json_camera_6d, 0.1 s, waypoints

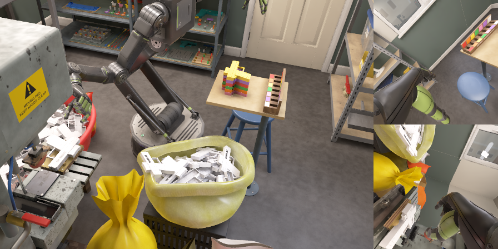R -442 -25 1307, -27 87 -42, 96 21 -19, 35, tips 15 12 125, 15 81 125, 6 44 74, -10 40 66, -21 39 60. L 381 -655 1890, -4 76 65, -88 -34 34, 96, tips 15 12 123, 21 -106 124, 4 -106 125, -13 -107 122, -28 -104 102. Base. Camera 975, 4 -76 -65
{"right": {"position": [-0.442, -0.025, 1.307], "rotation": [0.072, 0.453, 0.889, 0.960, 0.211, -0.185], "gripper": 0.035, "thumb": [0.015, 0.012, 0.125], "index": [0.015, 0.081, 0.125], "middle": [0.006, 0.044, 0.074], "ring": [-0.010, 0.040, 0.066], "little": [-0.021, 0.039, 0.060]}, "left": {"position": [0.381, -0.655, 1.890], "rotation": [-0.481, 0.554, -0.680, -0.876, -0.341, 0.341], "gripper": 0.096, "thumb": [0.015, 0.012, 0.123], "index": [0.021, -0.106, 0.124], "middle": [0.004, -0.106, 0.125], "ring": [-0.013, -0.107, 0.122], "little": [-0.028, -0.104, 0.102]}, "base": [0.000, 0.000, 0.000]}

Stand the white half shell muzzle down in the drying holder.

{"right": {"position": [-0.446, -0.001, 1.317], "rotation": [0.072, 0.453, 0.889, 0.960, 0.212, -0.185], "gripper": 0.035, "thumb": [0.015, 0.012, 0.125], "index": [0.015, 0.081, 0.125], "middle": [0.006, 0.044, 0.074], "ring": [-0.010, 0.040, 0.066], "little": [-0.021, 0.039, 0.060]}, "left": {"position": [0.381, -0.655, 1.890], "rotation": [-0.481, 0.553, -0.680, -0.876, -0.342, 0.341], "gripper": 0.096, "thumb": [0.015, 0.012, 0.123], "index": [0.021, -0.106, 0.124], "middle": [0.004, -0.106, 0.125], "ring": [-0.013, -0.107, 0.122], "little": [-0.028, -0.104, 0.102]}, "base": [0.000, 0.000, 0.000]}
